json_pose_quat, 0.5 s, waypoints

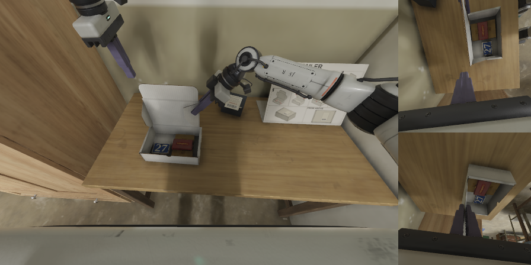R 546 18 182, 3 62 -79, -100 6 0, 6. L 578 235 324, 13 -6 -99, -99 7 -14, 0. Base. Head 0 53. Camera 144 0 561, 61 0 -79, 0 -100 0
{"right": {"position": [0.546, 0.018, 0.182], "rotation": [0.236, -0.647, 0.689, 0.225], "gripper": 0.006}, "left": {"position": [0.578, 0.235, 0.324], "rotation": [0.030, -0.679, 0.730, -0.067], "gripper": 0.000}, "base": [0.000, 0.000, 0.000], "head": [0.002, 0.920]}

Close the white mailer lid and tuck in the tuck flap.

{"right": {"position": [0.546, 0.018, 0.181], "rotation": [0.236, -0.646, 0.690, 0.225], "gripper": 0.000}, "left": {"position": [0.584, 0.112, 0.328], "rotation": [0.058, -0.677, 0.730, -0.074]}}
